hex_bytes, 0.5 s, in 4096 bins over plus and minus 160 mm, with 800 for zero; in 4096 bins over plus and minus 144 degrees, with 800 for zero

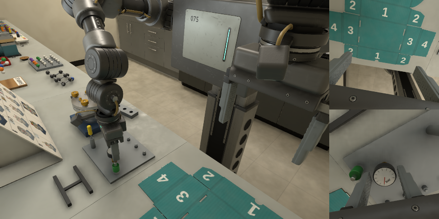R -150 464 482, 0 100 0, -45 0 89, 47. L 148 193 247, 0 100 0, -65 0 76, 110. Base. Camera 517, 1 53 85, 100 -3 0

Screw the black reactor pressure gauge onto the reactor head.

7FF7FD804800800800FD9800800800800800800000800800800
